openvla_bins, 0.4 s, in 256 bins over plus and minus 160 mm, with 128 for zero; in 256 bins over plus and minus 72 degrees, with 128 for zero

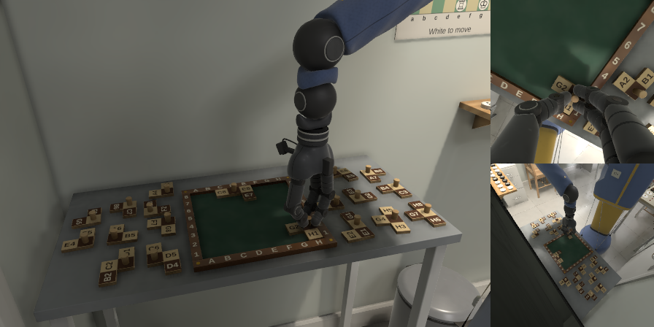R 134 114 817, 2 89 45, 74 -31 59, 1, tips 0 -12 177, 15 11 179, -15 11 179. Camera 514, -2 -89 -45

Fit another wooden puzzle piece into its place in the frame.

128 129 129 128 128 128 0 128 128 128 128 128 128 128 128 128
